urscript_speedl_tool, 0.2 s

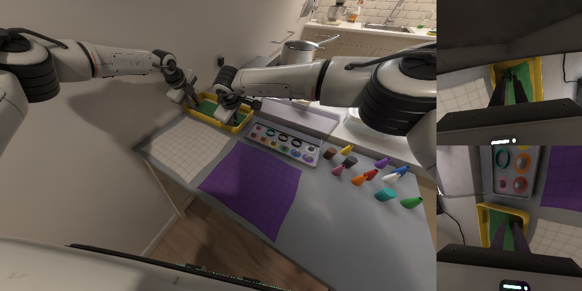R 63 387 491, 15 85 50, -55 49 -67, 20. L -103 387 602, 25 87 43, 50 -49 71, 20. Base. Head 10 48. Camera 425, 0 74 67, 100 0 0

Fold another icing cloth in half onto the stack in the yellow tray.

speedl(in_tool([-0.001, 0.000, -0.011, 0.00, 0.00, 0.00]), a=5) # right
rq_move(215) # right
speedl(in_tool([-0.002, -0.003, -0.012, 0.00, 0.00, 0.00]), a=5) # left
rq_move(216) # left
set_base([0.000, 0.000, 0.00])
set_head([0.00, 0.00])
